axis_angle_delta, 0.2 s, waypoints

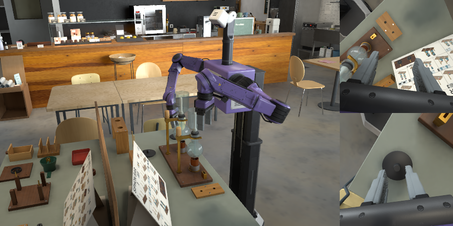R 293 -254 95, -14 14 -98, 70 71 0, 36. L 358 421 385, 0 0 -100, 74 67 0, 66. Base. Camera 840 1566 917, -25 -90 -36, -96 28 -2

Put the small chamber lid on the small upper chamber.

right position: 0.0 0.0 -5.5
left position: 0.0 0.0 0.0; rotation: 0.00 0.12 -0.99 0.9
